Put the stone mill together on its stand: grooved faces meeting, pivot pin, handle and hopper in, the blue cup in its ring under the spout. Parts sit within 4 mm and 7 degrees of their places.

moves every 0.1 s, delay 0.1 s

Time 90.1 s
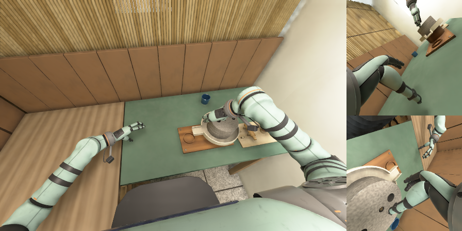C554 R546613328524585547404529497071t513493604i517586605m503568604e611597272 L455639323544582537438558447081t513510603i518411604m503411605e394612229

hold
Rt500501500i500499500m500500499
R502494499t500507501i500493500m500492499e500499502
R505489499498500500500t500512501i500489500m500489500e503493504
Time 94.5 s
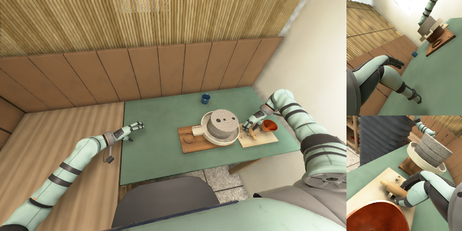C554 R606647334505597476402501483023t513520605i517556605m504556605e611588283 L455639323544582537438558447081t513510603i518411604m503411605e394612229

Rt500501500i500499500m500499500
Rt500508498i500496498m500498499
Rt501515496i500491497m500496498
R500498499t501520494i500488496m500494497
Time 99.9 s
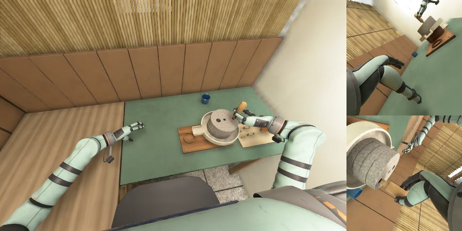C554 R570602331482529594402496482019t513522605i518553605m504554605e580624237 L455639324544582537438558447081t513510603i518411604m503411605e394612229

R500504498e503498495
R500504499
R500504499
R500504499
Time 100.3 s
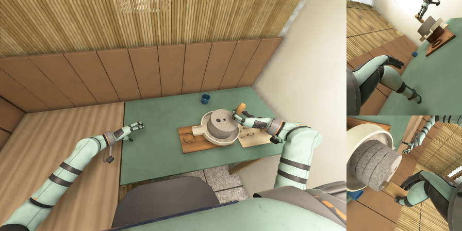C554 R570604331481529594402495482019t513522605i518553605m504554605e581623235 L455639324544582537438558447081t513510603i518411604m503411605e394612229

R500504499
R500504499e501499497
R500503499e504498495
R500503499e505497495
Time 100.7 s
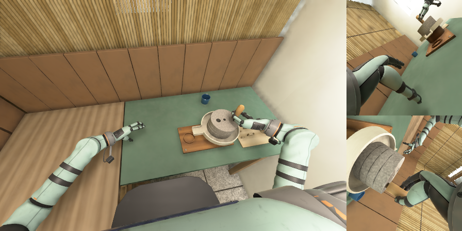C554 R570607331481529594402495482019t513522605i518553605m504554605e580623234 L455639324544582537438558447081t513510603i518411604m503411605e394612229

R500502499t503519494e504498496
R500500499
hold
hold
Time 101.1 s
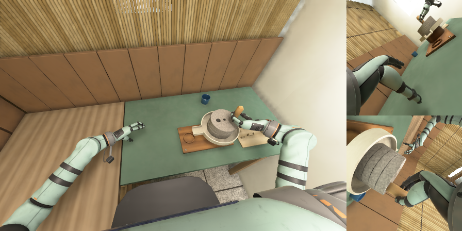C553 R570608331481529594402495482019t512522605i518553605m504554605e582623232 L455639324544582537438558447081t513510603i518411604m503411605e394612229

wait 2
Rt502510498i499494499m500496499
Rt500499500i500499500m500499500
Ri500501500m500501500
Rt500499500i500502500m500502500
Rt500499500i500502500m500503500
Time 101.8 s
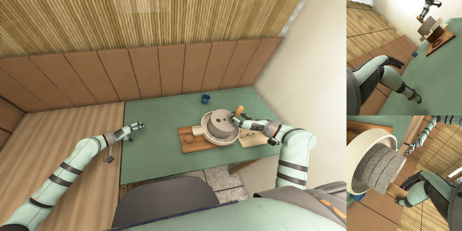C554 R570608331481529594402495482022t512520605i518554606m504555606e582623232 L455639324544582537438558447081t513510603i518411604m503411605e394612229

Rt500498500i500503500m500503500
Rt501492500i500508500m500508500
Ri500510500m500509500
hold
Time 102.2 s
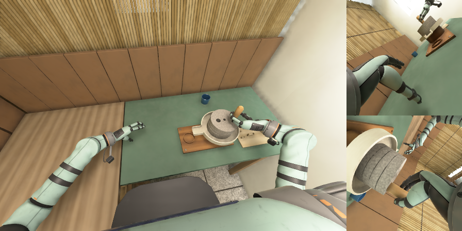C554 R570608331481529594402495482032t512516605i518560606m504561606e582623232 L455639324544582537438558447081t513510603i518411604m503411605e394612229

hold
hold
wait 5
R500497497
R501495493
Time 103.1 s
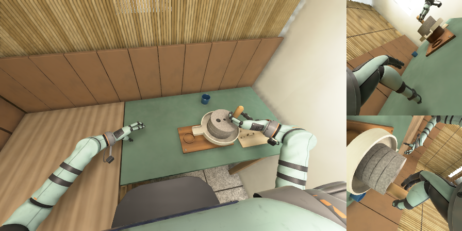C554 R570608331481529594402495482042t513512605i518566606m504566606e582623232 L455639324544582537438558447081t513510603i518411604m503411605e394612229

R503492488
R505489482
R509483482498501500500t500496500i499505500m500505500
R515477487495502500500t500490500i499510500m500510500
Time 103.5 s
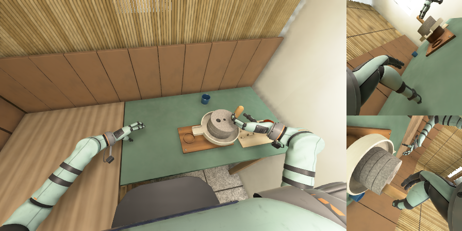C554 R571606326482529594402495482042t513512605i518566606m504566606e583621227 L455639324544582537438558447081t513510603i518411604m503411605e394612229

R522475494492503499500t500485500i500515500m500515500
R529476503489504499500t500483499i500514500m500517499
R534485508487506499500t500486498i500511499m500514499e540476512
R536500509486506499500i500508498e530479510
